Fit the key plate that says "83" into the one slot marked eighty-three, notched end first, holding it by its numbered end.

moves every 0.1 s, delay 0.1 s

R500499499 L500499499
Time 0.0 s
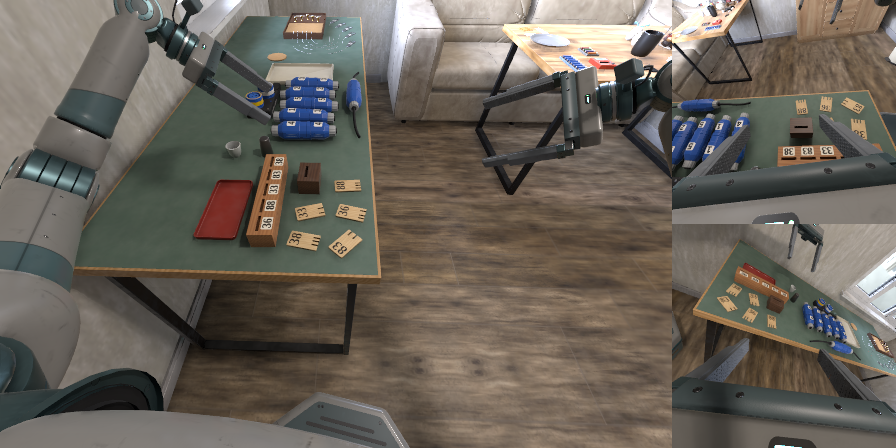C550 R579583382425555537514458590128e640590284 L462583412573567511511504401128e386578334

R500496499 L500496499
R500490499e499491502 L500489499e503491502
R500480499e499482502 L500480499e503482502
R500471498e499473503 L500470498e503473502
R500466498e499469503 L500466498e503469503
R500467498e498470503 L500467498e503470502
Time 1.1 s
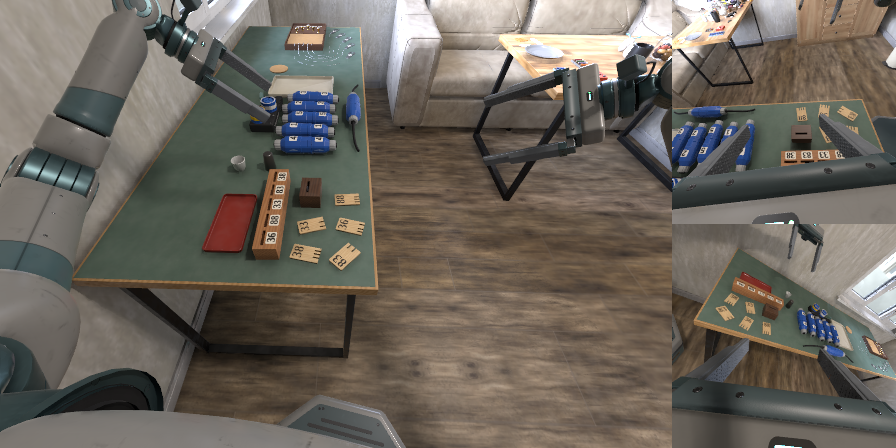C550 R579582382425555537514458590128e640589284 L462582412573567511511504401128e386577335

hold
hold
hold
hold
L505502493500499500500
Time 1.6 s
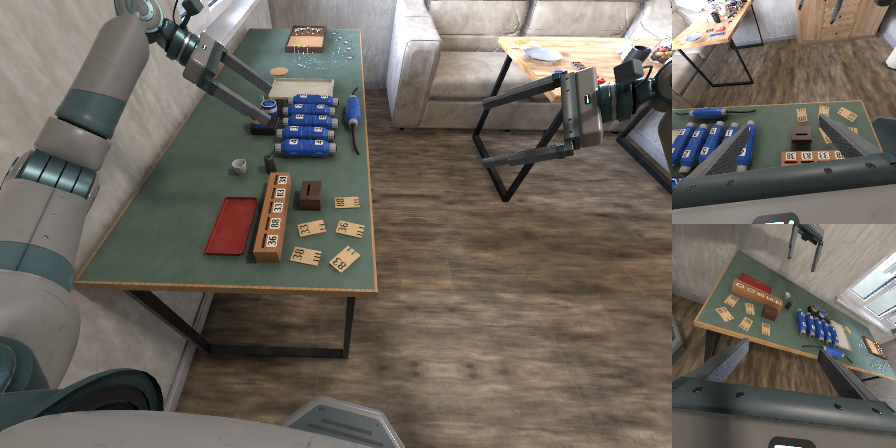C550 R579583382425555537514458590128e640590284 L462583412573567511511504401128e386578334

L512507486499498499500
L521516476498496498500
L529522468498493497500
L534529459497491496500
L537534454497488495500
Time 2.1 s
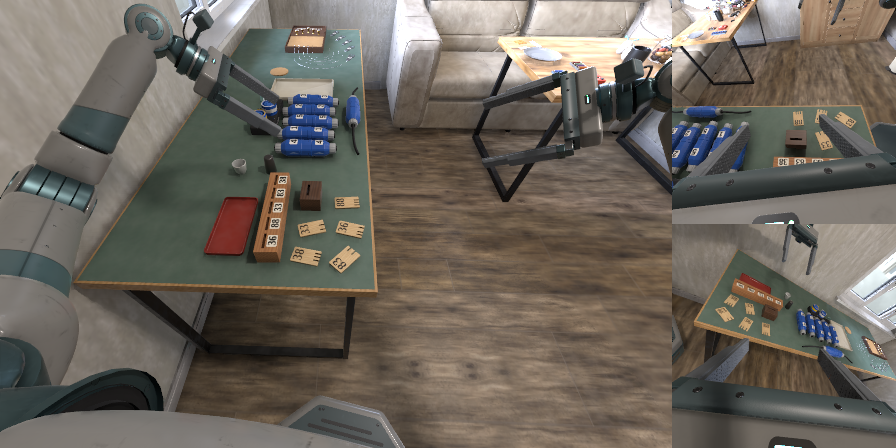C550 R579583381425555537514458590128e640590284 L470590404574566515518502402128e382585329

L538537450497487494500
L536538450497486494491
L529531458497488495500
L521523469498491496500
L514517478499494498500
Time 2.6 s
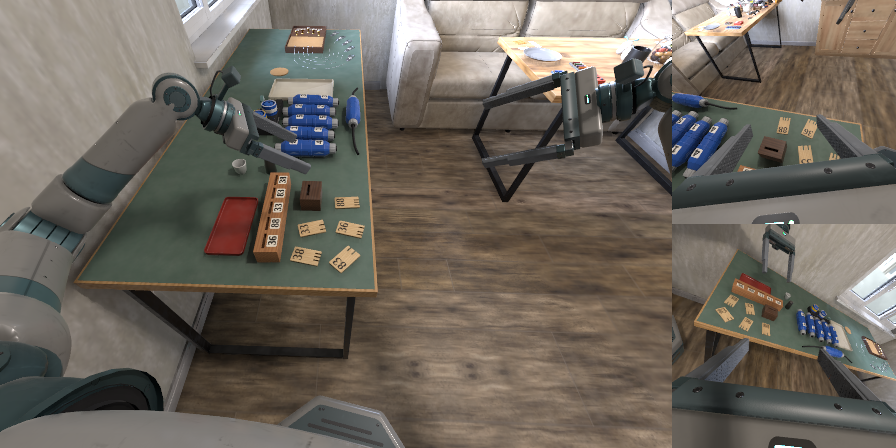C550 R579583382425555537514458590128e640590284 L482602389574562525534497406119e377595319

L511514482499495498500
L512513482499496498500e507521491
L513511482499496498489e532552489
L513515480499495498500e558581481
L514521476499492498500e581599471
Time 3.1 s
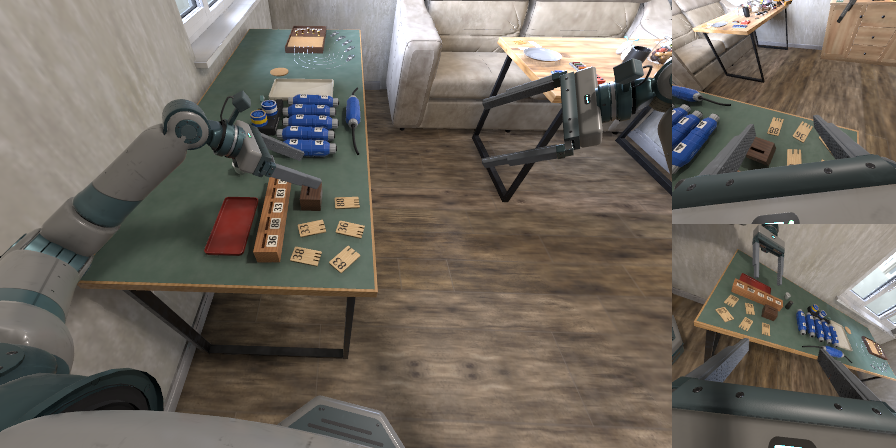C550 R579583382425555537514458590128e640590284 L488608381574560529540495409108e382609313

L514527473499490498500e588595462
L516532468499487499489e589586452
L519538462499485499500e587576440
L522544456499484499489e582567427
L524549453500484500500e584559413
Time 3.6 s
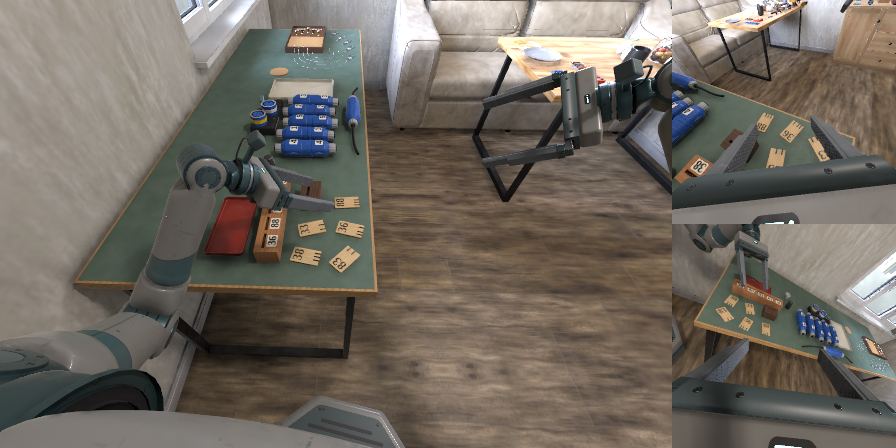C550 R579583382425555537514458590128e639590284 L493619370571559539552493415086e408638299

L523549453501484501488e586549404
L520547456502486502500e585536401
L516542461503488503494e578523406
L512536467503491504500e566511417
L509529474503493504500e553503432
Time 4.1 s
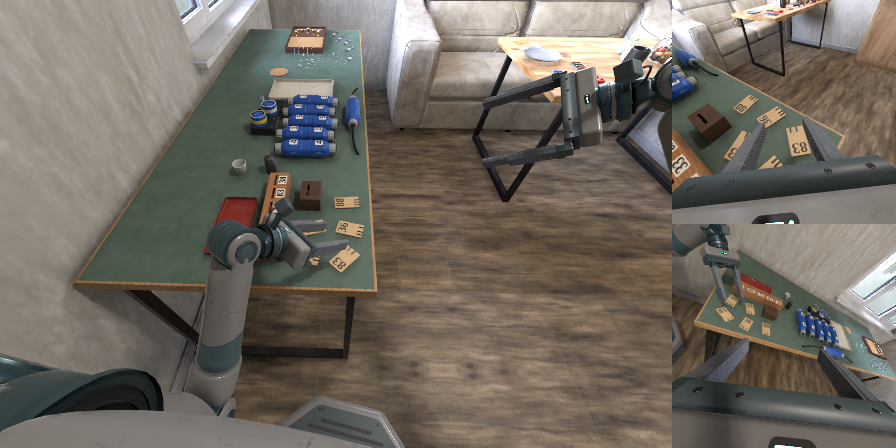C550 R579583382425555537514458590128e639590285 L502639353561558554568496427068e444657257

L506522481502495503500e540499449
L503515488502497502500e531497465
L501509493e524497478
L500505496501499501500e519497488
hold
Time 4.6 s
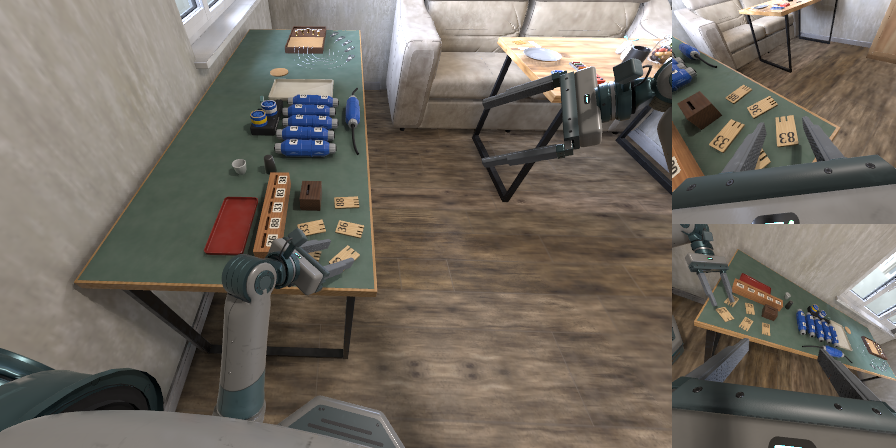C550 R579583382425555537514458590128e639590285 L504645348557559558571500430068e456657242

hold
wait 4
L499498499
L498498499
hold
hold
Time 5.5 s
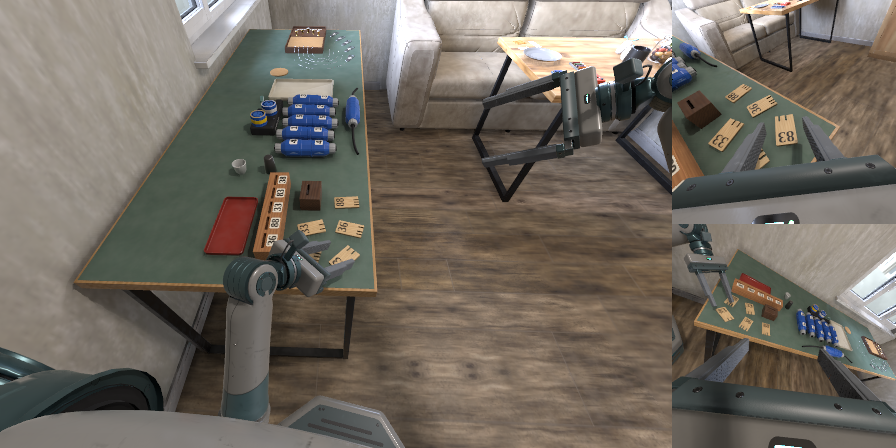C550 R579583382425555537514458590128e639590285 L504645347556559558572500430068e458656241

hold
L499502500
L499506500
L500513500
L500518500
L500520500
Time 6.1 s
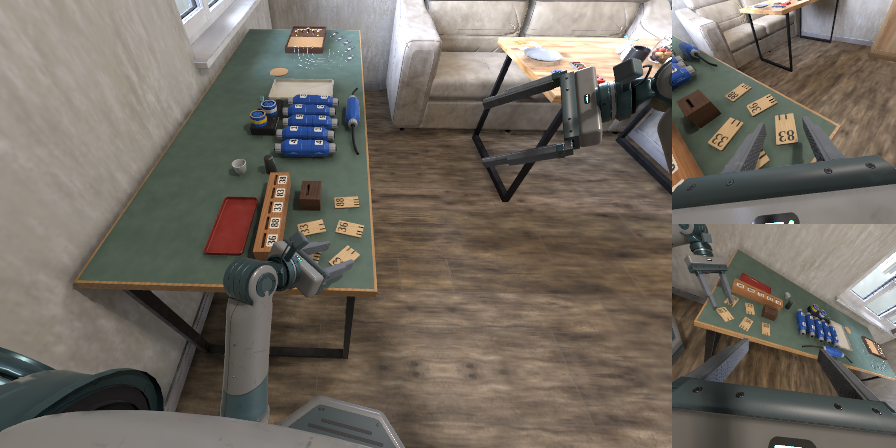C550 R579583382425555537514458590128e639590285 L504648348556559558572500430068e457656239

L499519500499500500500
L499516500
L499511500
hold
L499503499
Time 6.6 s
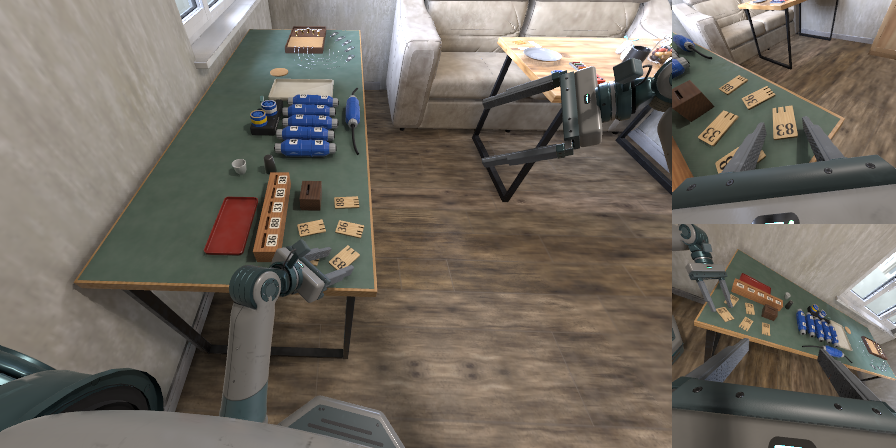C550 R579583382425555537514458590128e639590285 L504654348556559557572500430068e456656236

hold
L499500499500500500460
L499499499500500500460
L499499499500500500460
L499499500501500500490
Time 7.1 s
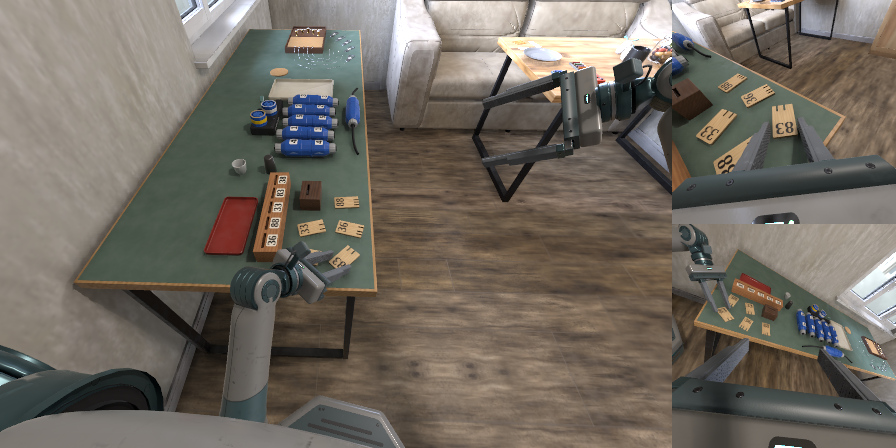C550 R579583382425555537514458590128e639590285 L504655348556560557572500430044e456656236

L499499500501500500490
L499499499500500500490
L499499499
hold
hold
hold
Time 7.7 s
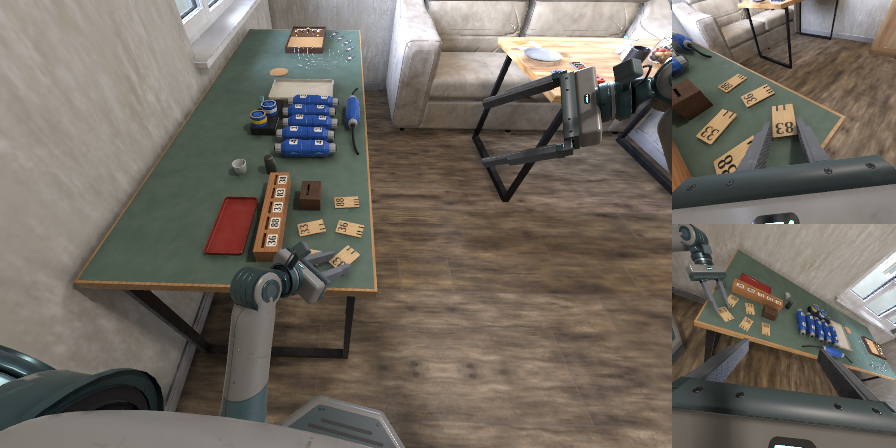C550 R579583382425555537514458590128e639590285 L504655348556560557572500430044e456656236

hold
L496491503501502500500
L493483508501504501500e489503527
L489473514501508504500e480505551
L486466520500513507500e473503573
L482463525500516511500e469498592
L480462528499518515500
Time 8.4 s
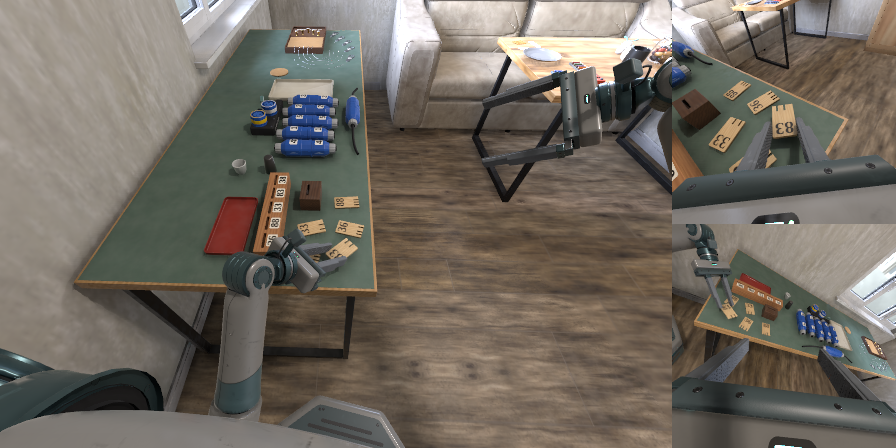C550 R579583382425555537514458590128e639590285 L501647352558562553565504424044e449657254

L478464530498518518500
L477467530498517521500
L476470530497515522500e471465599
L476473530497514523500e459457595
L476475530496512524500e442445592
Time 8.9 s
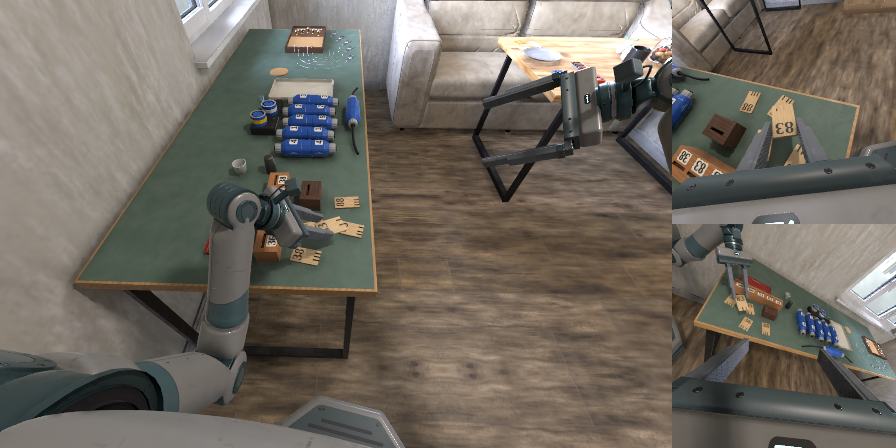C550 R579583382425555537514458590128e639590284 L494635363553575540545514412044e441651286

L475478530496511524500e432434588
L474481529495510524500e433425581
L474484529495509524500e442421572
L475486528494508524500e455418563
L475487527494507525500e467418556
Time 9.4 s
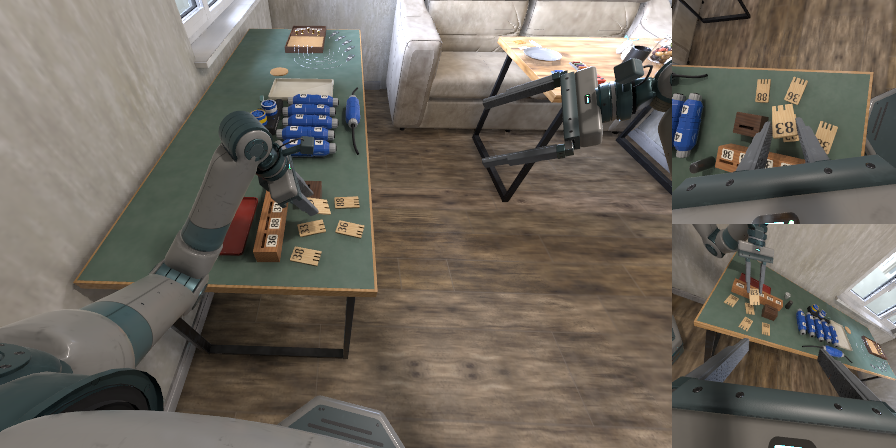C550 R579583382425555537514458590128e640590284 L485627376527592528524521405044e414620324

L475489527494506525500e477419549
L475491526494505525500e486423543
L474492526494504525500e494426538
L474494525493504525500e501430533
L473495524493504525500e510434530
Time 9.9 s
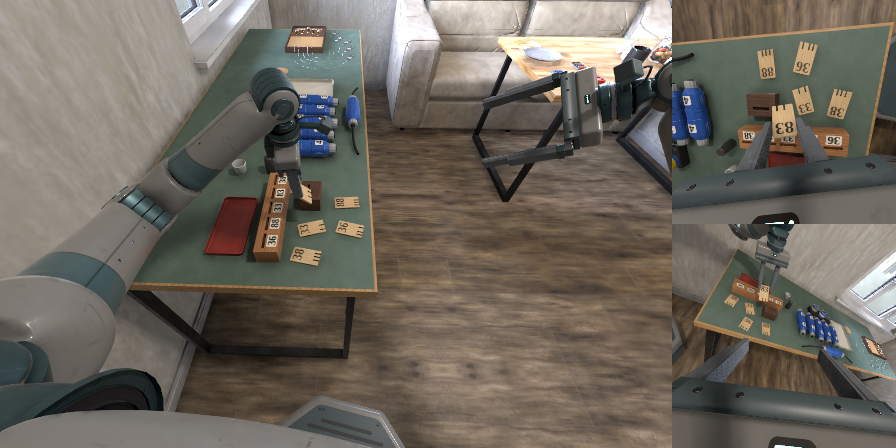C550 R579583382425555537514458590128e640590284 L475624386496598518509519402044e409590342

L473497523493503525500e516439526
L473499523493502525500e522444523
L473502522493502525500e527451520
L473504520493501524500e530459517
L475505516493500522500e532468514
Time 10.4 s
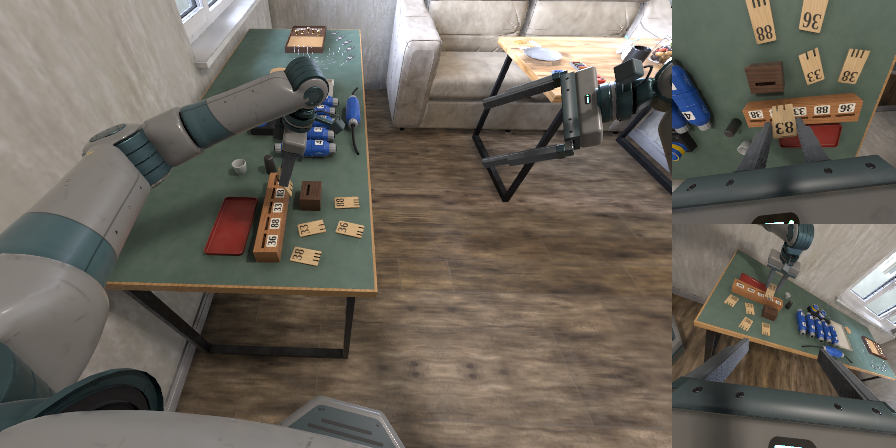C550 R579583382425555537514458590128e639590284 L466624394467594510501510401044e414572349

L478506513494499518500e529474511
L482506510495499515500e526480508
L486506507497499511500e521485506
L490505504498500508500e516490504
L493503502e511493503
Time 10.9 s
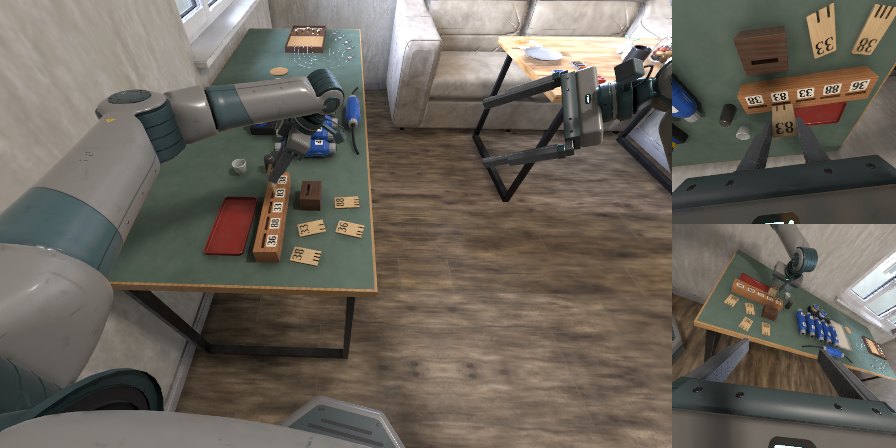C550 R579583381425555537514458590128e639590284 L458626400444583502500502400044e424562353

L496501500499500502500e508494502
L497500500e505496501
Le504497501
hold
hold
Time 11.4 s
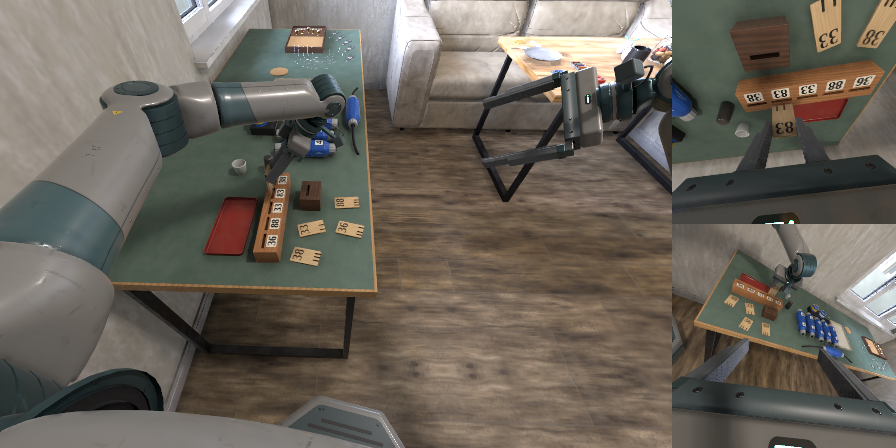C550 R579583381425555537514458590128e639590284 L456628401441581500500500400044e426559354

hold
hold
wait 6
L500501498
L501503498501500501500e507501501
L502505498e509498502
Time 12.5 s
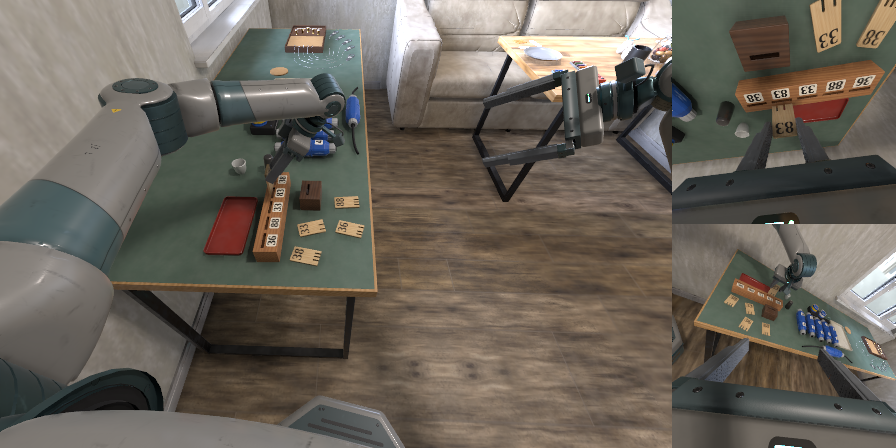C550 R579583381425555537514458590128e639590284 L456627401441581500500500400044e426558354

L501506498e509496502
L500506499e508495502
L500505499e507496502
L500504499e506496501
L500504499e508494502
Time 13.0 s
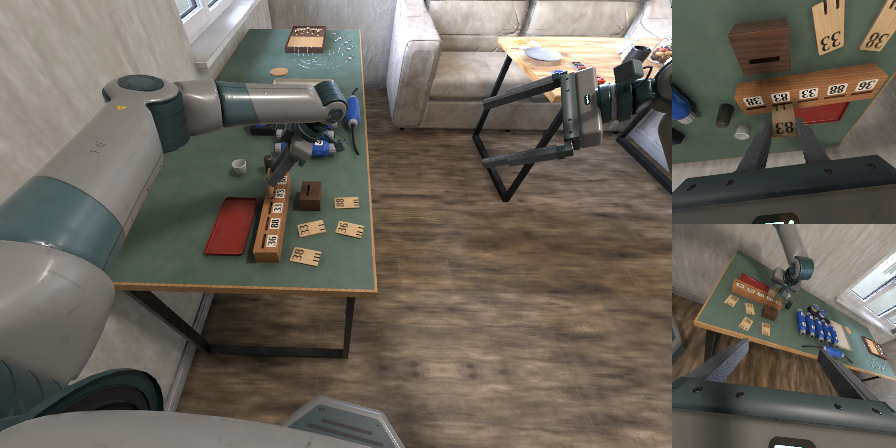C550 R579583381425555537514458590128e639590284 L457630400440580501500501400044e428557354

L500504499e506492501
L499505499e506493501
L499506499e508496502
L499506499e506498501
L499507499e506499501
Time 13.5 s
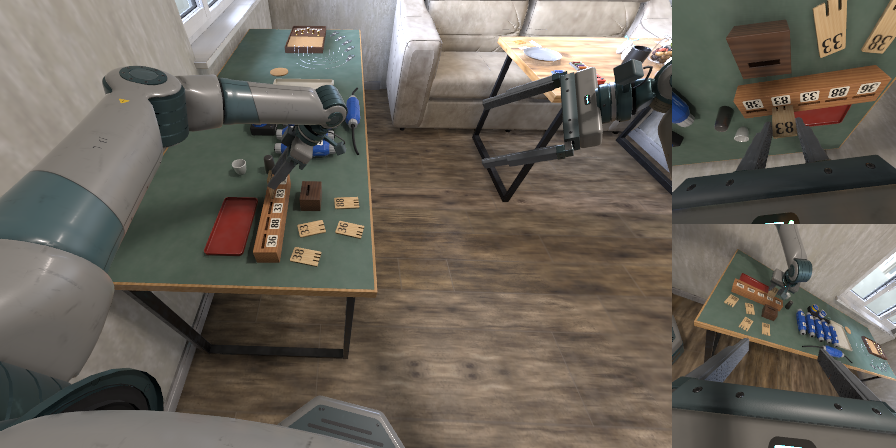C550 R579583381425555537514458590128e639590284 L457633400440580501500501400044e429555354

L499507499
L499506499
L499507499
L499507499
L499507499
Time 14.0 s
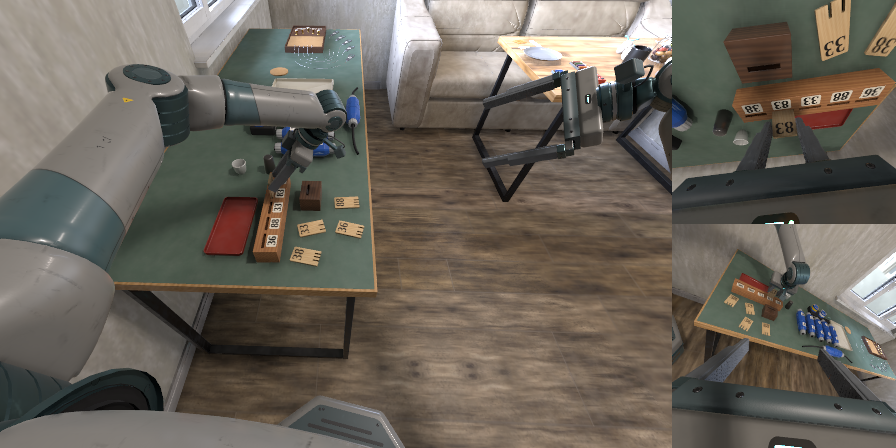C550 R579583381425555537514458590128e639590284 L457636400440580501500501400044e430554355

L499507499
L499507499
L500507499
L500507499
L500507499
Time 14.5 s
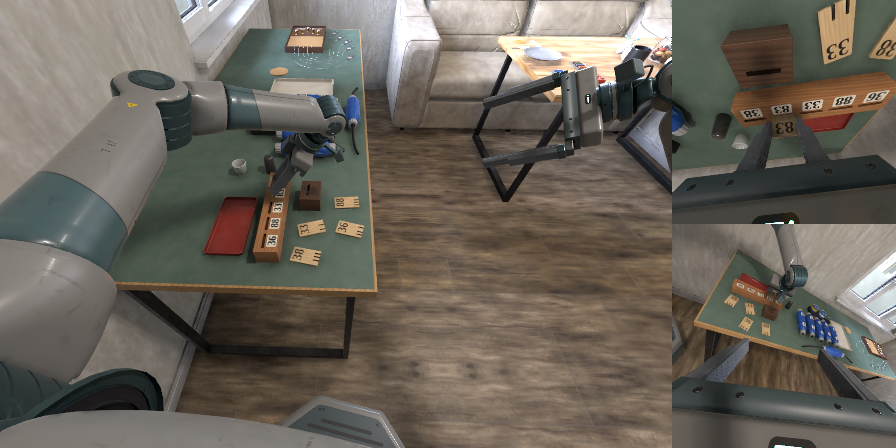C550 R579583381425555537514458590128e639590284 L457639400440580501500501400044e430556355

L499507499
L499506499
hold
hold
hold
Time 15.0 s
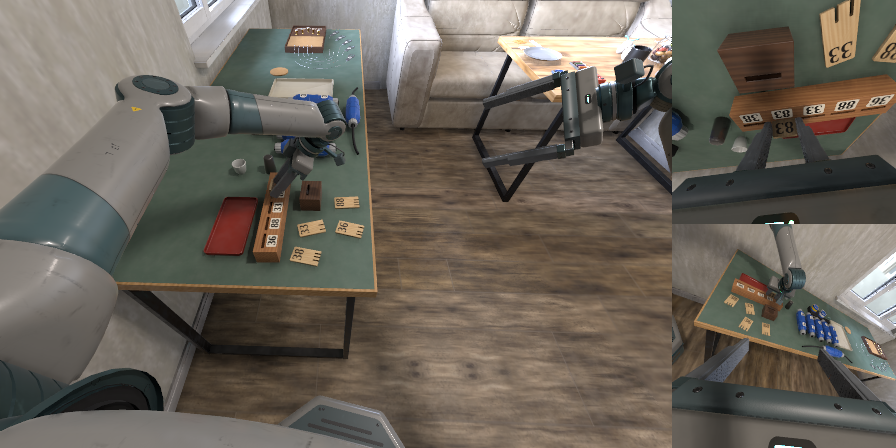C550 R579583381425555537514458590128e639590284 L457641400440580501500501400044e430558354

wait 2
L500501499500500500533
hold
L499500499
hold
L501494499
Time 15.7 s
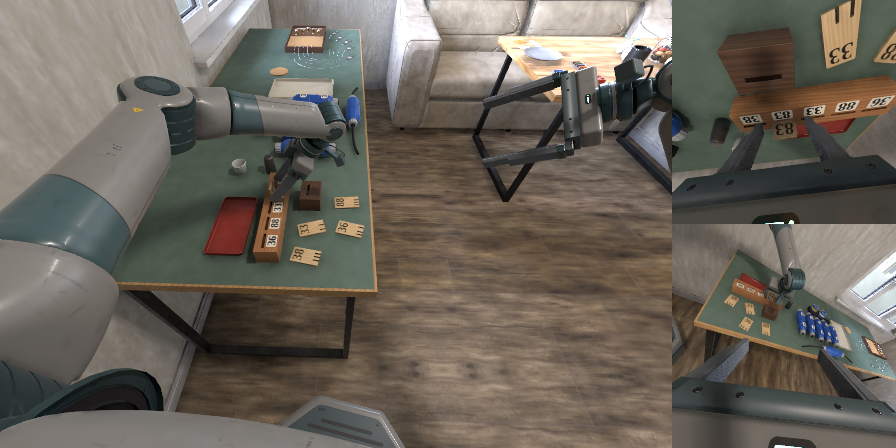C550 R579583381425555537514458590128e639590284 L457641400440580501500501400077e431558354

L504487499
L510474499
Re498500503 L517459499e514476502
Re498500503 L522446499e521460503
L525440499e527447501
